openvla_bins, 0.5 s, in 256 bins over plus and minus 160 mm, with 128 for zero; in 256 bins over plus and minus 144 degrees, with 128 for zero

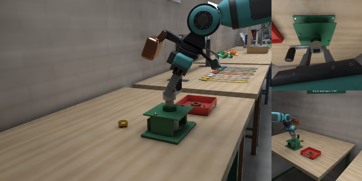R 105 -1 720, -37 85 38, -33 26 -91, 39. Camera 302, -5 -97 -23

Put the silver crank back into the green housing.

128 137 131 128 128 128 67
